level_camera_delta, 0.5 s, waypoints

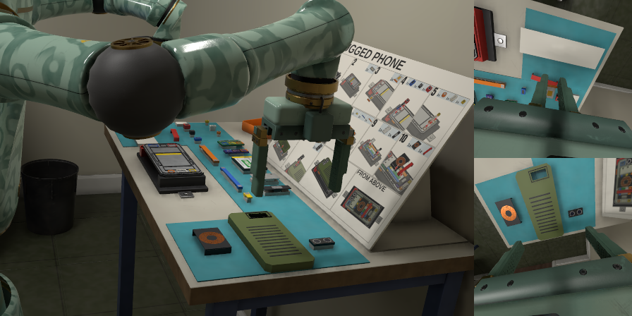R 114 292 752, 1 100 0, 94 -1 34, 110. L -135 337 1261, 1 100 1, -35 0 94, 19. Base. Camera 403, 3 33 94, 100 -10 0

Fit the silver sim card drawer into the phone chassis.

R500500500 L470500356499500500481 B500500500
